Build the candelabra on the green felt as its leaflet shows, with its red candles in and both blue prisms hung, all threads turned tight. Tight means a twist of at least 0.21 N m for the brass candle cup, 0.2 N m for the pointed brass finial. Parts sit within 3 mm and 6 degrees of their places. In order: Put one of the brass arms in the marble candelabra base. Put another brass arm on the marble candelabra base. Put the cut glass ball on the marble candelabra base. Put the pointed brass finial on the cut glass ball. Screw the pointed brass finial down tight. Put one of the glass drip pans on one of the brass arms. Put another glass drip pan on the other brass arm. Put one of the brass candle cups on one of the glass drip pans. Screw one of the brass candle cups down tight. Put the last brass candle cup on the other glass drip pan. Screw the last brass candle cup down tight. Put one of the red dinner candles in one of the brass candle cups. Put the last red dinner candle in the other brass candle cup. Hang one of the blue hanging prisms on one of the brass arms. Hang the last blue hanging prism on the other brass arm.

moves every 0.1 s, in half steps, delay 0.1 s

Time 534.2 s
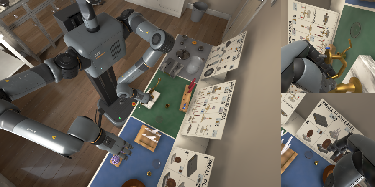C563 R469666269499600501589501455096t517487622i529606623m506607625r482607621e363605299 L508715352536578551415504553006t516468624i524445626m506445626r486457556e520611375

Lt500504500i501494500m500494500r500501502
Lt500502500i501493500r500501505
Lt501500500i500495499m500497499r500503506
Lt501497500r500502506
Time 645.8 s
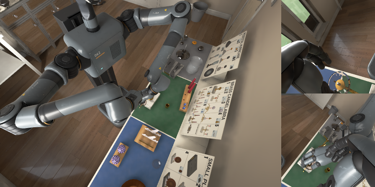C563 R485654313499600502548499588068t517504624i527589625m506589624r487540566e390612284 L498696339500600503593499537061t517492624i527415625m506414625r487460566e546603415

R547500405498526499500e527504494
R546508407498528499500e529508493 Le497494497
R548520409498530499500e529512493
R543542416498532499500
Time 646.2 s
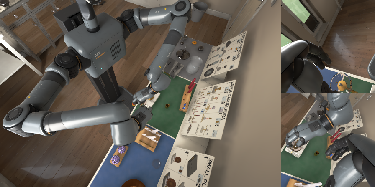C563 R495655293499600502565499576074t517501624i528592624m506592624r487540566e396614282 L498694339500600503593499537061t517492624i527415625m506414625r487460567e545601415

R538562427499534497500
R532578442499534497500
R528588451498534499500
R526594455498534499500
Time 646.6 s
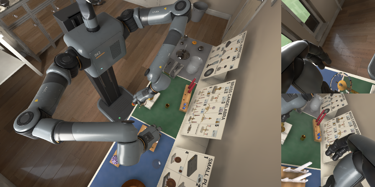C563 R504667276500600502581499558074t517501624i528592624m506592624r487540566e401619281 L498694339500600503593499537061t517492624i527415625m506414625r487460567e545601415

R525594456499534497500e512524498
R524594458497534497500
R524594458496532498500
R524594458498532499500
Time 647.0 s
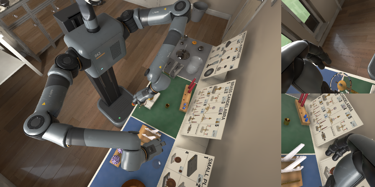C563 R509688267500600502593499536074t517501624i528592624m506592624r487540566e404625280 L498694339500600503593499537061t517492624i527415625m506414625r487460567e545602415

R524596458499532497500
R525596456499534497500
R525594456499534497500e536538507
R524590458498532499500e544538510
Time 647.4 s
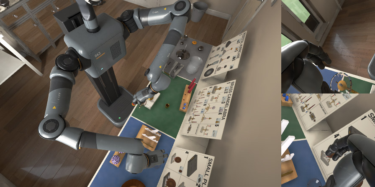C563 R514709257500600502599500512074t517501624i528592624m506592624r487540566e411634280 L498694339500600503593499537061t517492624i527415625m506414625r487460567e545601415

R523586462496528498500e545540513
R518576473497522497500
R512564483499514497500
R506548492498508499500
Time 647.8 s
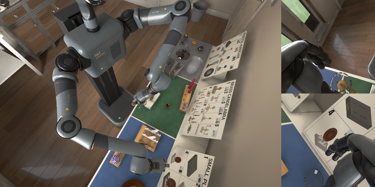C563 R519728249501600501600499491074t517501624i528592624m506592624r487540566e420643283 L498694339500600503593499537061t517492624i527415625m506414625r487460567e545601415

R503534497
R503516499
hold
hold
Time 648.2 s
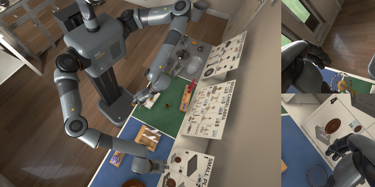C563 R520735248501600500599499488074t517501624i528592624m506592624r487540566e424648285 L498694339500600503593499537061t517492624i527415625m506414625r487460567e545601415

hold
R499506502
R499514502
R500524500
R500530500
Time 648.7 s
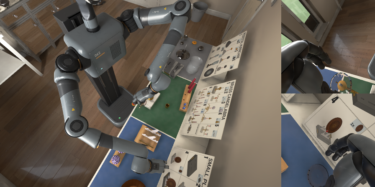C563 R520737248501600500599499488074t517501624i528592624m506592624r487540566e424649285 L498694339500600503593499537061t517492624i527415625m506414625r487460567e545601415

R502530501
R502528501
R500522500
R500516500500500500500
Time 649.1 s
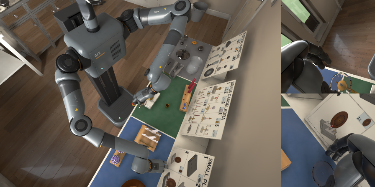C563 R520743248501600500599499488074t517501624i528592624m506592624r487540566e427653288 L498694339500600503593499537061t517492624i527415625m506414625r487460567e545601415

hold
R500502500
Rt500501500
hold
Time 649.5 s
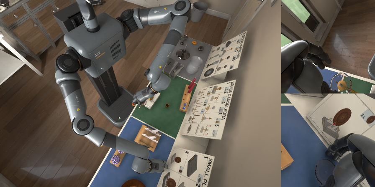C563 R520745248501600500599499488074t517501624i528592624m506592624r487540566e428655289 L498694339500600503593499537061t517492624i527415625m506414625r487460567e545601415

Rt500502500i500496500m500497500
Rt500504500i499494500m500495500
Ri499494500m500495500
Rt500505500i499494500m500495500
Rt500505500i499494500m500495500
Rt500505500i499495500m500495500
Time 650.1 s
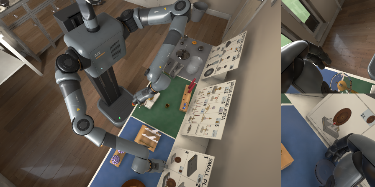C563 R520745248501600500599499488066t517503624i527585624m506587624r487540566e428655289 L498694339500600503593499537061t517492624i527415625m506414625r487460567e545601415

Rt500505500i500495500m500495500
Rt500505500i500495500m500495500
Rt500505500i500495500m500495500
R500502500t500506500i500495500m500495500
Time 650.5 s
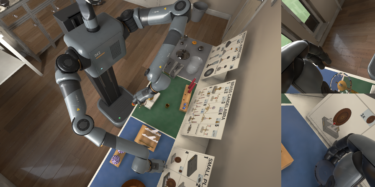C563 R520745248501600500599499488057t517506623i526578624m506580624r487540566e428655289 L498694339500600503593499537061t517492624i527415625m506414625r487460567e545601415

Rt500506500i500495500m500495500
Rt500502500i500500501m500499500
R500504500t501507500i500499500m500499500
Rt501511500i500497499m500497499r500500497
Rt501513500i500496499m500496499
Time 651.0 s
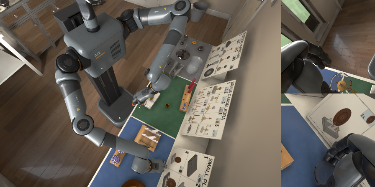C563 R520745248501600500599499488052t516507623i526575625m506577625r487540566e428655289 L498694339500600503593499537061t517492624i527415625m506414625r487460567e545601415

R500506500r500500497
Rt501513499i500495499m500494499r500500497
Rr500500497
Rr500500497
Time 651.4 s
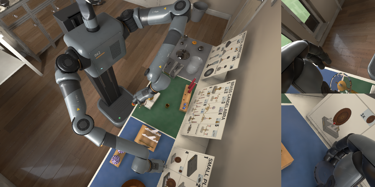C563 R519745248500600500599500488050t517508624i526574624m506576625r487540562e428655289 L498694339500600503593499537061t517492624i527415625m506414625r487460567e545601415

Rm500495499r500500497
hold
R502502501r500501498 L503500499
R502490501 L513492499
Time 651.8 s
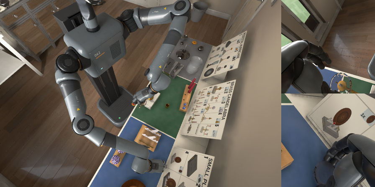C563 R520745248500600500599500488050t517508623i526574624m506576625r487540559e428655289 L498694339500600503593499537061t517492624i527415625m506414625r487460567e545601415

R502474501 L524484499
R503454503r500501499 L539474501
R507444514 L549466502
R515434526 L564458503
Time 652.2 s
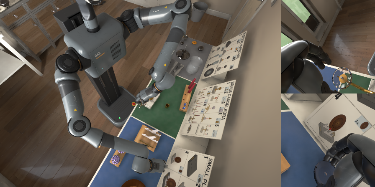C563 R520738249501600500599499488050t517509623i526574624m506576625r487542557e425651287 L505690339500600503593499537061t517492624i527415625m506414625r487460567e546601418

R524426536 L575452502e503492529
R529420543500498500500 L582448502e501490524
R532414548 L582444501e501494522
R532408548 L584444501e501496518
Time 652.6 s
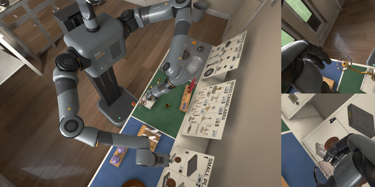C563 R526722257501600500599499489050t517509623i526574624m506576625r487542557e422643283 L522679340500600503593499537061t517492624i527415625m506414625r487460567e547600425

R533408551 L584444501e499496506
R532414557 L584444501e498496504
R529422565499498502500 L584444501e499498497
R524440580 L584446501e498498490
